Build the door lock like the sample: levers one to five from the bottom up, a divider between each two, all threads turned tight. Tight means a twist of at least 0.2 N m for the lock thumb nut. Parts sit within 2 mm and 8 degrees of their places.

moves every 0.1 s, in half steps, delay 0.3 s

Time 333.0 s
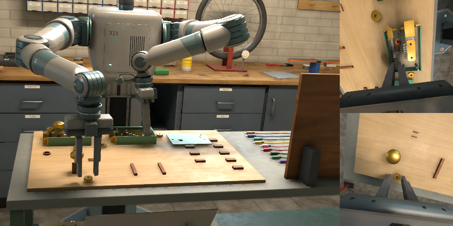C516 R446636556500600500594500535036e389560619 L485636647513599490477512597011e553535659

L496504499498500506500
L497506500497500513500
L500508503496500517500e540514517
L502508501496500517500e542516518
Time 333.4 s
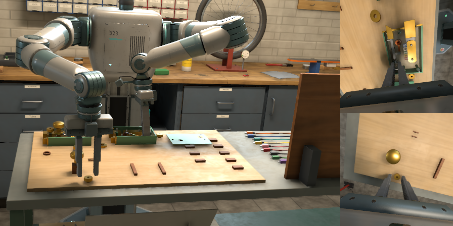C516 R446636556500600500594500535036e389560619 L484637647512599490477513597011e553536658

L503508503
L502508501498500506510
L500506503499500502504
L500498500
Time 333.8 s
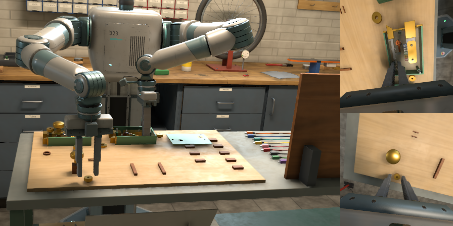C516 R446636556500600500594500535036e389560619 L484638647504599488476512596011e559539661

hold
hold
hold
hold
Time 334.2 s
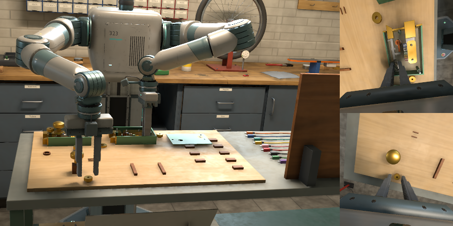C516 R446636556500600500594500535036e389560619 L484638647503599488476513596015e560539661

hold
L499492504
L499488507
L499486507
L498488506500500500500
L499490504
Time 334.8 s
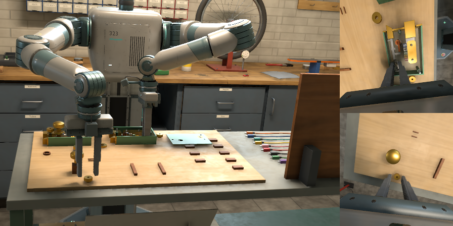C516 R446636556500600500594500535036e389560619 L484638647503599488476513596015e560539661

hold
hold
hold
hold
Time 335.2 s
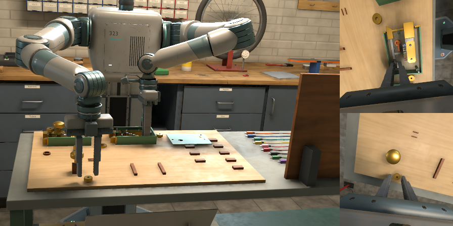C516 R446636556500600500594500535036e389560619 L484637648503599488476512596015e560538661

hold
L500486503
L496470502
L483452499502500501500
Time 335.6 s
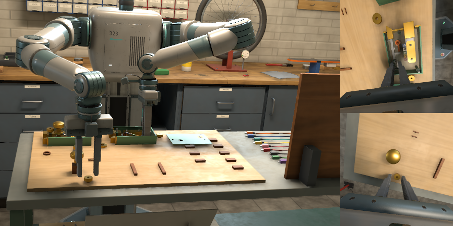C516 R446636556500600500594500535036e389560619 L484637648503599488476512596015e560538661

L461442494504500501500
L423448487507500501500e435470475
L387462478512500502510e399488459
L361482472513500503500e380506451
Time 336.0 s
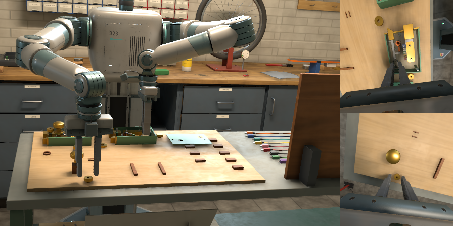C516 R446636556500600500594500535036e389560619 L482631647503599489476512596015e559534661

L353498471513500503500e371522452
L367518474512500504500e379540458
L390536480509500505500e400548468
L429552489
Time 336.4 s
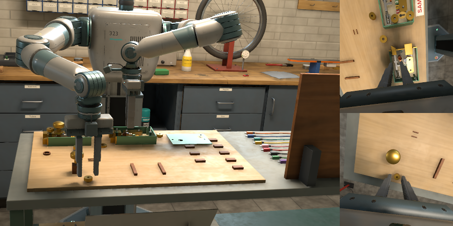C516 R446636556500600500594500535036e389560619 L462627643502600496476505597025e541533655

L463560495
L487552500
L499540502
L500520503500500500500
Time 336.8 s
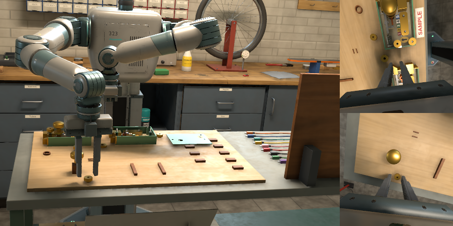C516 R446636556500600500594500535036e389560619 L448635640500600500476500597025e528540650

hold
L500502503
hold
hold
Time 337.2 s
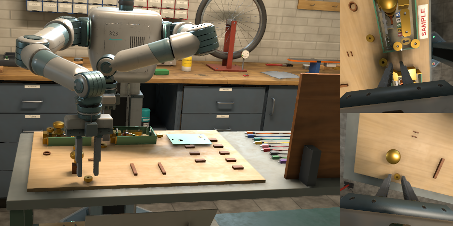C516 R446636556500600500594500535036e389560619 L447639640500600500476500597025e527544649

hold
L503498503
L506498502
L507498503
L509498505
L509498505
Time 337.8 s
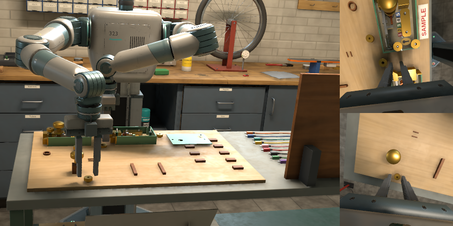C516 R446636556500600500594500535036e389560619 L448639640500600500476500597025e527544650

L509498505
L507498503
hold
hold
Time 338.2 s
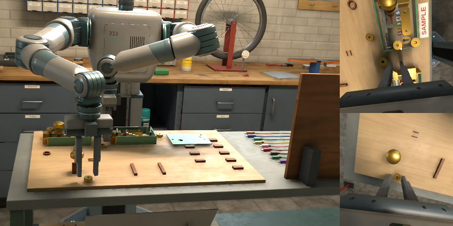C516 R446636556500600500594500535036e389560619 L449639640500600500476500597025e528544650

hold
hold
L499496502
L494494501
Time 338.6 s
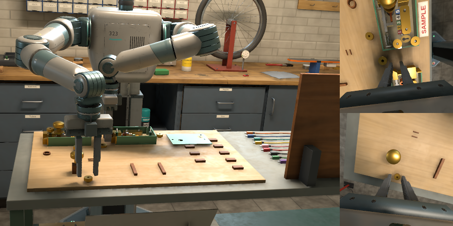C516 R446636556500600500594500535036e389560619 L449639640500600500476500597025e529544650

L494482501
L496466502
L502442504
L513426506
L545432514
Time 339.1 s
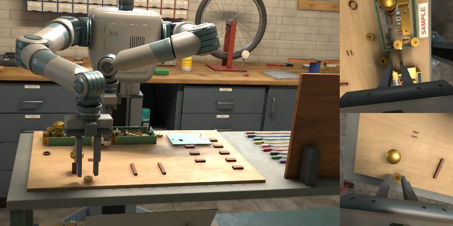C516 R446636556500600500594500535036e389560619 L448637640500600500476500597025e528542650

L583450521
L623470530e617476536
L647486535500500500540e639482548
L659494539500500500540e651488561
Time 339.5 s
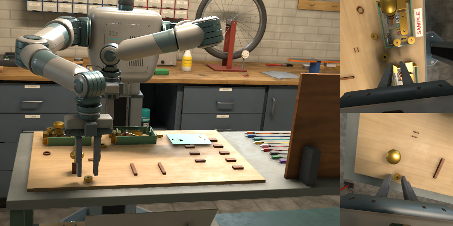C516 R446636556500600500594500535036e389560619 L453627641500600500476500597025e534536652

L664498543500500500540e657496573
L664498543500500500540e654502584
L664498543501500498540e650504594
L662502542501500498526e643508603
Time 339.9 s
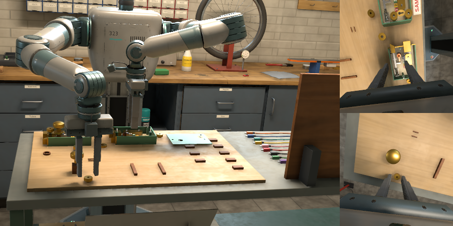C516 R446636556500600500594500535036e389560619 L478625647500600499476501597066e558533661

L661508540e638514612
L647520537e622522610
L628530532e597528597
L595542526
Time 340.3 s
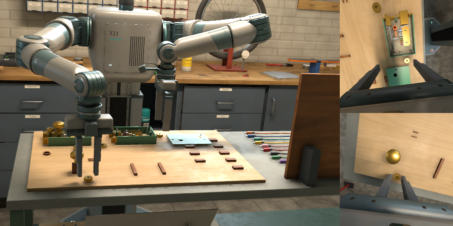C516 R446636556500600500594500535036e389560619 L504626653500600499476501597122e581534678

L565550519
L535546511
L516536505
L506520502
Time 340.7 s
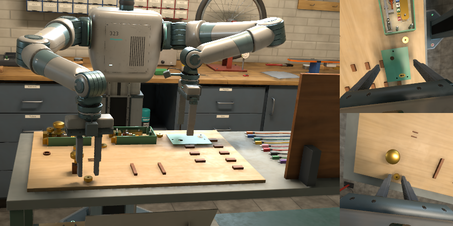C516 R446636556500600500594500535036e389560619 L522633658499600500476500597122e595539691

hold
hold
hold
hold
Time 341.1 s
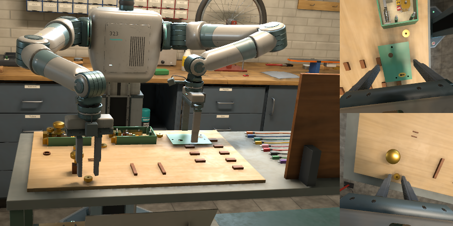C516 R446636556500600500594500535036e389560619 L524637658500600500476500597122e596542692

hold
L496498502
hold
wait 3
L497506500
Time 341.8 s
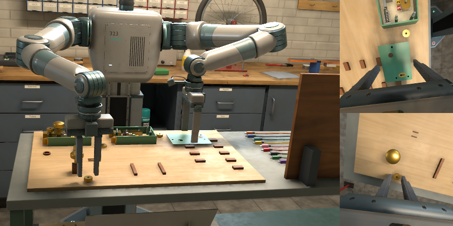C516 R446636556500600500594500535036e389560619 L524637658500600500476500597122e596542692

L497512500
L497516500
L499514502
hold
L499504502500500500477
hold
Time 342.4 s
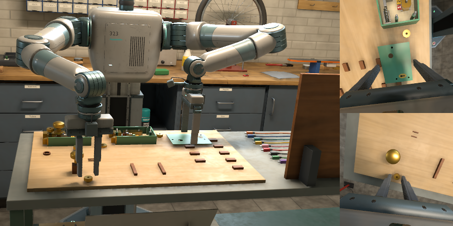C516 R446636556500600500594500535036e389560619 L523639658500600500476500597122e596543691

hold
hold
L499496502
L499486502
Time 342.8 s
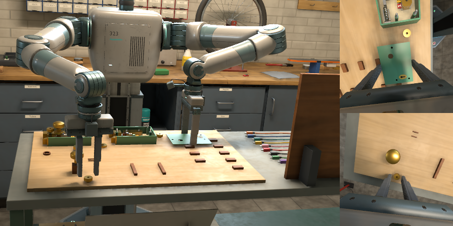C516 R446636556500600500594500535036e389560619 L523639658500600500476500597110e596544691

L494470501
L478442498e491462492
L455420495e475446477
L416414489e445442445
L381426481e412446415
L355448475e387462395
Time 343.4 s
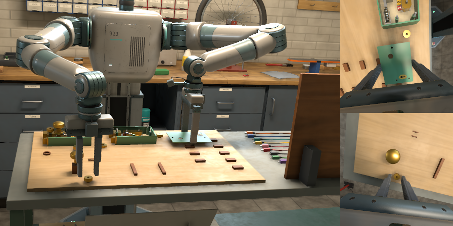C516 R447636556500600500594500535036e389560619 L521633657500600500476500597110e595539691

L345468475e372476391
L351486477e376488402
L366498481
L393510485
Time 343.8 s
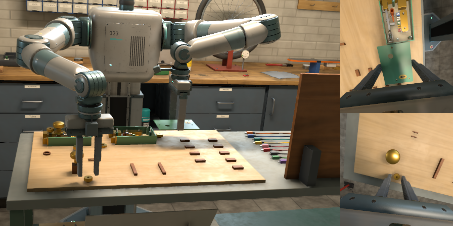C516 R446636556500600500594500535036e389560619 L501624653501600500476500597110e579532676

L419520488
L451524494
L476524498
hold
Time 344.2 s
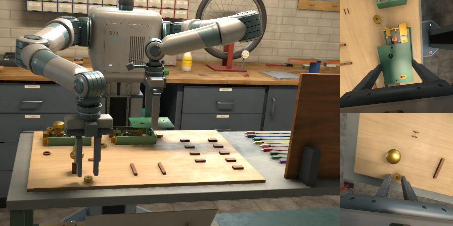C516 R446636556500600500594500535036e389560619 L484624650501600500476500597110e561532663

hold
L500500503
hold
hold
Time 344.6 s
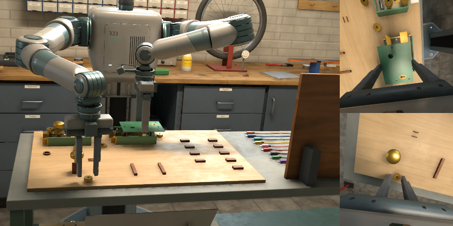C516 R446636556500600500594500535036e389560619 L479628650500600500476500597110e559535661

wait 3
L502496501
L503496503
hold
hold
L500496503
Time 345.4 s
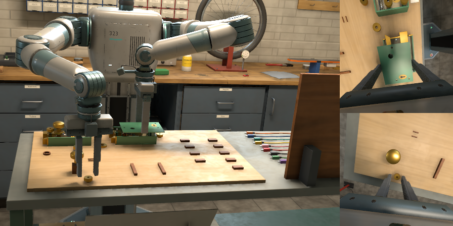C516 R446636556500600500594500535036e389560619 L479628650500600500476500597110e559535661

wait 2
L497496503
L493496505
L489496507
L488498508
L488498508
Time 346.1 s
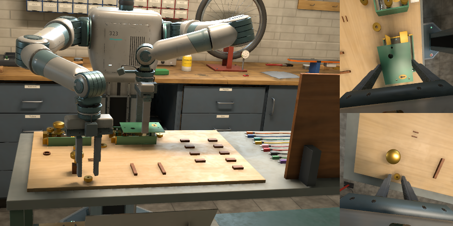C516 R446636556500600500594500535036e389560619 L479628650500600500476500597110e559535661

L488498508
L487498507
L487498507
L487498507
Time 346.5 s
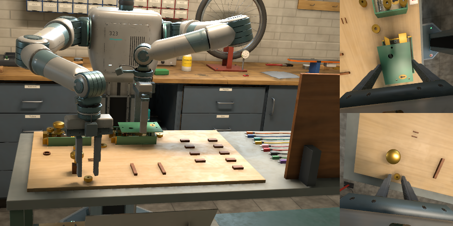C516 R446636556500600500594500535036e389560619 L477629651500600500476500597110e557535660

L488498508
L488498508
L488498508
L488498508
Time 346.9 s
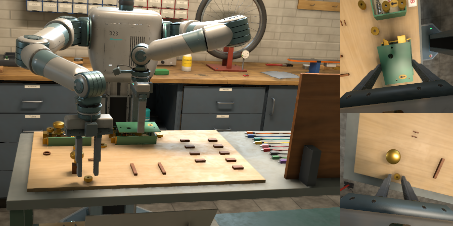C516 R446636556500600500594500535036e389560619 L475629651500600500476500597110e555535659

L487498510
L488500508
L492502506
L497506503
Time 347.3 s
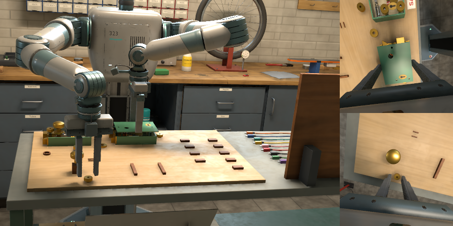C516 R446636556500600500594500535036e389560619 L473629652500600500476500597110e553536658

L500508503
L502510501e498506499
L500510503
L500510503
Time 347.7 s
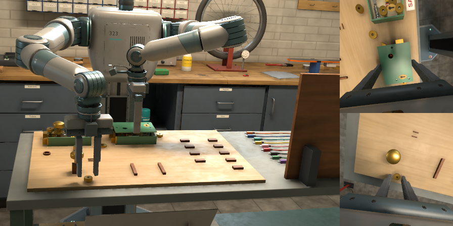C516 R446636556500600500594500535036e389560619 L472631653500600500476500597110e552537658

L500510503
L500508503
hold
hold
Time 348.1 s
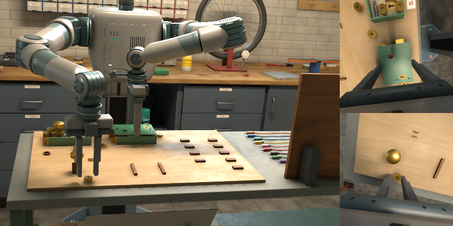C516 R446636556500600500594500535036e389560619 L472633653500600500476500597110e552537657

hold
R502504504 L500500503500500500510
R503510505 L500500503500500500508
R503518505
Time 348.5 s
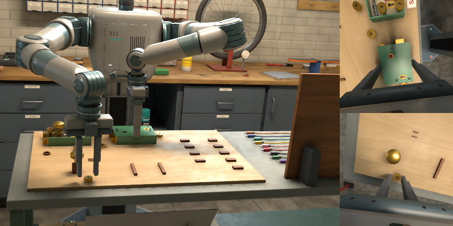C516 R446636556500600500594500535036e389560619 L472633653500600500476500597110e551538657

R503520505 L502496501
R502518504 L502486501
R502514504 L504474501499498502500
L524460496499492502500
